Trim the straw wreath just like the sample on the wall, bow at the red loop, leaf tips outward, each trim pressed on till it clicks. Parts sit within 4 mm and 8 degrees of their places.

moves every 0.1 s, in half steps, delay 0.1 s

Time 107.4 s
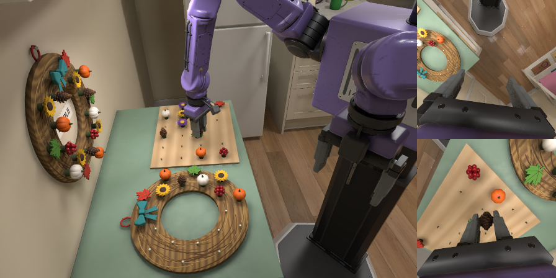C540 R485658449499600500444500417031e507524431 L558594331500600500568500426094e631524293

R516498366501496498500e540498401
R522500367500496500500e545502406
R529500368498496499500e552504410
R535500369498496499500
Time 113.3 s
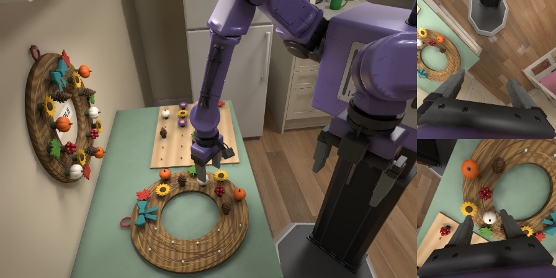C540 R493658402501600500436501423061e521523402 L557594331500600500568500426094e631524293

R462498629501524503500
R465500631501524503500
R471502634502522501500
R477500635502524501500
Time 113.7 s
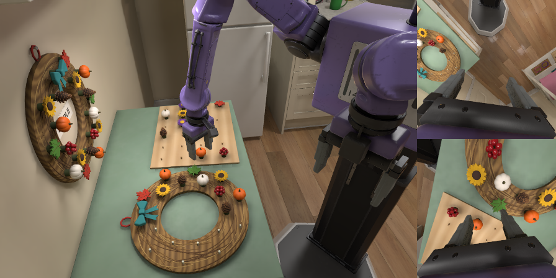C540 R486658426500600500426500433061e511523419 L558594331500600500568500426094e631524293

R484500634502524501500
R493498634502524501500
R499500635500522500500
R508500635500522500500
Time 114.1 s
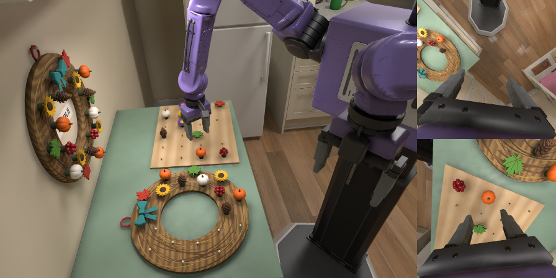C540 R484658451500600500417500445061e507523436 L557594331500600500568500426094e631524293

R513500635502524501500
R520500635502524501500
R525498633502524501500e508510570
R531498631502524501500e511512569
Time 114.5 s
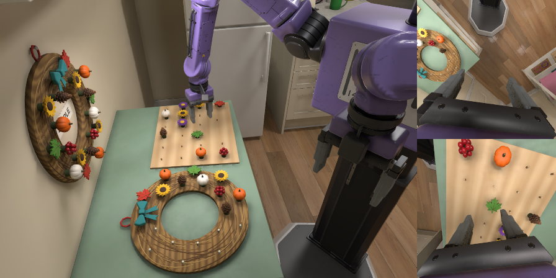C540 R487658475500600500409500458061e508524453 L557594331500600500568500426094e631524293

R536500630503524499500
R541502628501522498500
R547506626500522500500e509526557
R550514624500524500500e499538549
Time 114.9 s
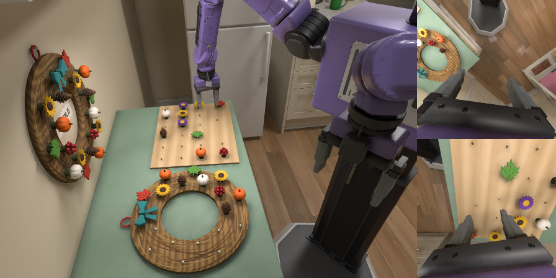C540 R494658499500600500404500471061e511527466 L558594331500600500568500426094e631524293

R552524620502524501500e488552541
R548526611502522501500e484558535
R542522597502518501500e490554533
R526512563
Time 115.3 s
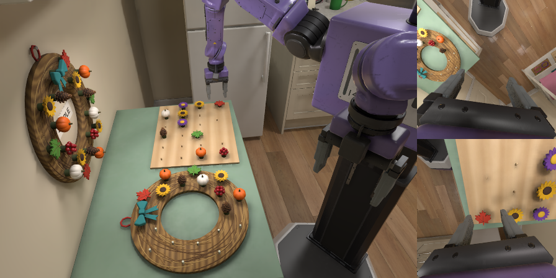C540 R503662520500600499401500486061e510535474 L558594331500600500568500426094e631524293

R514504530
hold
hold
hold
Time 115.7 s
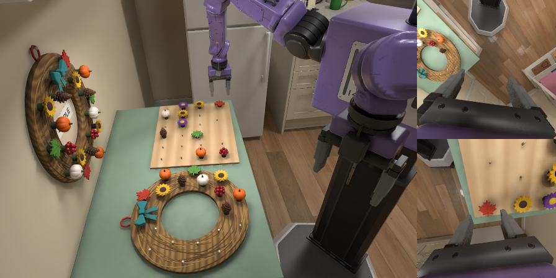C540 R506663526500600500401500489061e509540477 L558594331500600500568500426094e631524293

R498500499500502500500
hold
hold
hold
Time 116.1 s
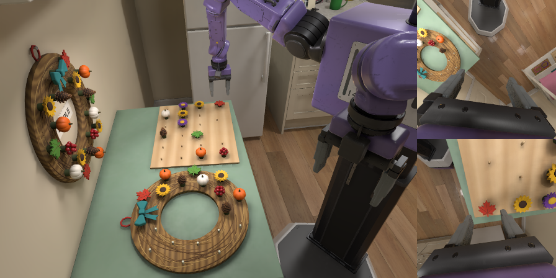C540 R506663526500600500401500490061e509540477 L557594331500600500568500426094e631524293

hold
R498524499
R496548500
R497562501
R497556501
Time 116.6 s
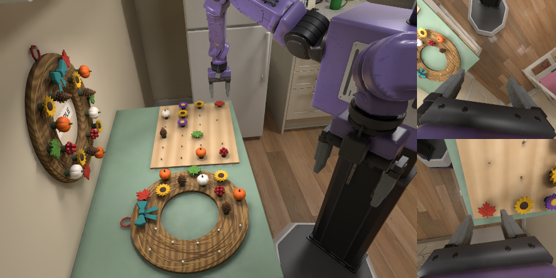C540 R506667526500600500401500490061e509542479 L558594331500600500568500426094e631524293

R500540500
R501522498
R500508500
hold
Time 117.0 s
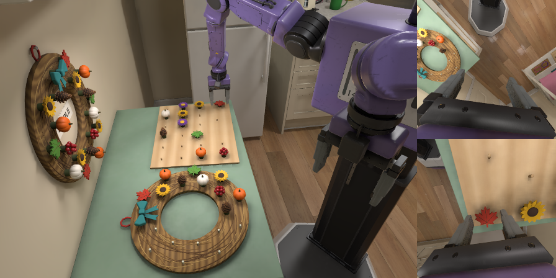C540 R505675526500600500401500490061e509548482 L557594331500600500568500426094e631524293

hold
hold
R500500500500500500460
R501498498500500500460
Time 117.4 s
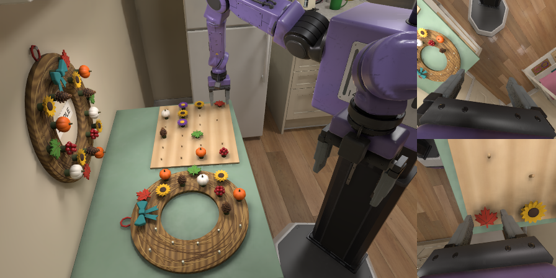C540 R505676526500600500401500490061e509549483 L557594331500600500568500426094e631524293

R501498498500500500460
R500498500500500500490
R500498500500500500490
R502500501500500500490
hold
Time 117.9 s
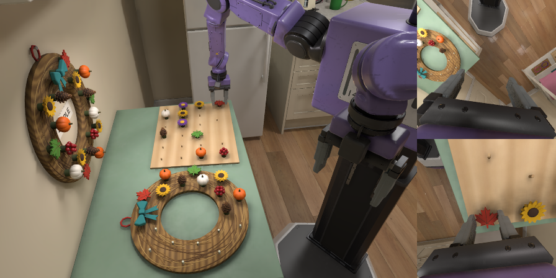C540 R505675526500600500401500490048e509548482 L558594331500600500568500426094e631524293

hold
hold
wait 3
Re512492511
Re519488519
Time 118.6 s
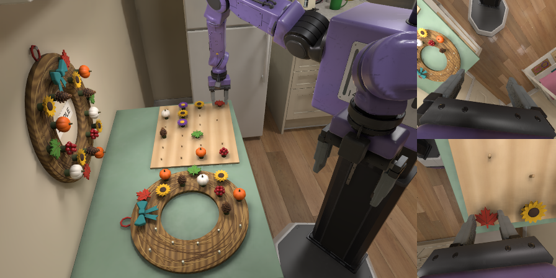C540 R505675526500600500401500490048e509548482 L558594331500600500568500426094e631524293

Re524488524
Re523488521
R500498500e520490517
R500476500e519474508
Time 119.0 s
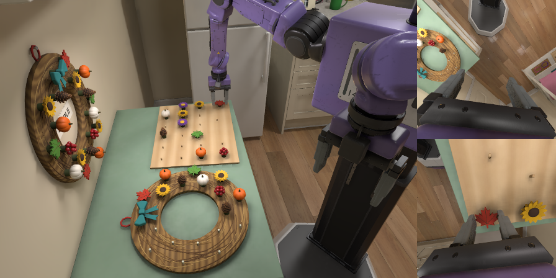C540 R505675526500600500401500489048e513547486 L558594331500600500568500426094e631524293

R498444499
R496414486500496500500
R488396467500492500500
R476416433500484500500
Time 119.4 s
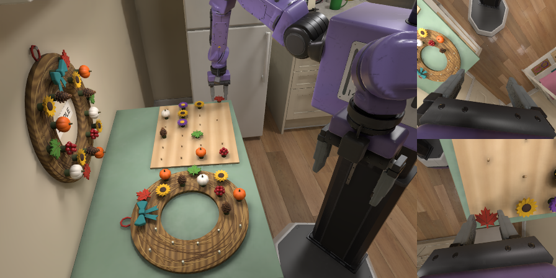C540 R505667525500600500401500489048e516539485 L557594331500600500568500426094e631524293

R461450403498478499500
R451484382499474497500
R448498376499474497500
R451502373500474500500
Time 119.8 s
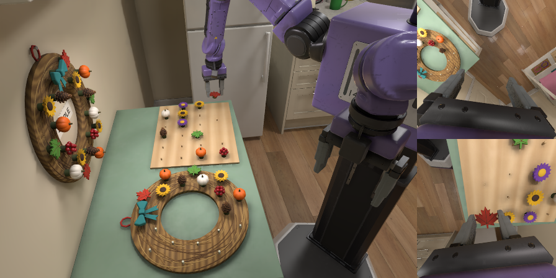C540 R499656510500600500403500477048e515527474 L558594331500600500568500426094e631524293

R455500370499474502500
R461498369497472501500
R465498369498472499500
R470500367498474499500
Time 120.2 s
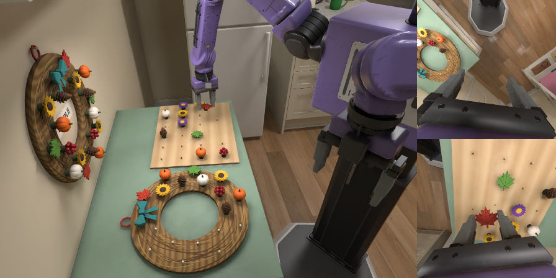C540 R490656487500600501408500461048e511524461 L557594331500600500568500426094e631524293

R475502367500474500500
R482500366500474500500
R488500367500474500500
R496498365497474501500
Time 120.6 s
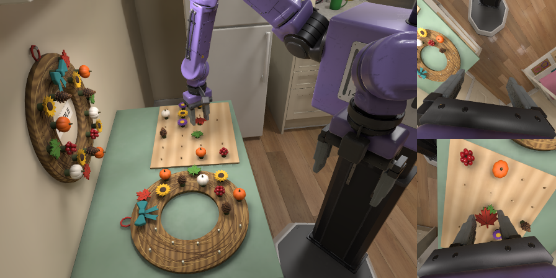C540 R485656463500600501416501446048e508522446 L557594331500600500568500426094e631524293

R501500365497474501500
R507500366498474499500
R513500367498474499500
R521500366498474499500
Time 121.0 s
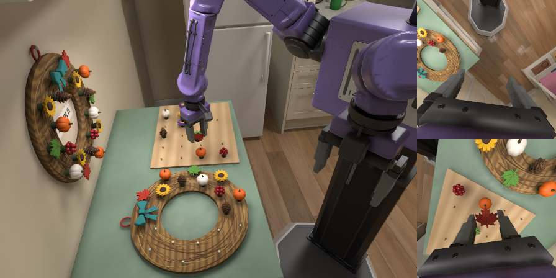C540 R484656439500600501426500433048e509522430 L558594331500600500568500426094e631524293

R529498368498474499500
R535498369500472500500
R541498370500472500500
R546500373497474501500
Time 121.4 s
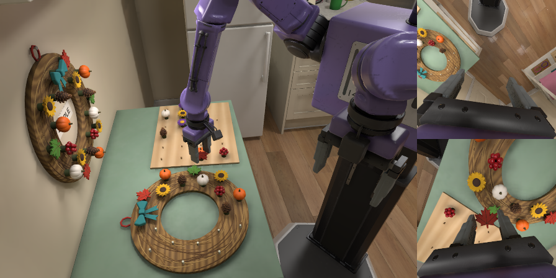C540 R488656414500600501438501422048e515522413 L557594331500600500568500426094e631524293

R552500376497474501500
R559502379498474499500
R562502381498474499500
R567506381498474499500
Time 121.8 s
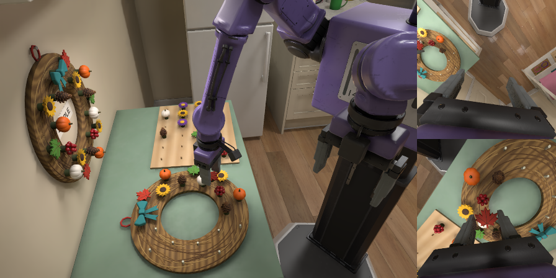C540 R497656391500600501452500412048e526523398 L557594331500600500568500426094e631524293

R568508384498474499500
R560510398500476500500e549518458
R547506419500480500500e530514473
R529504450e510508489
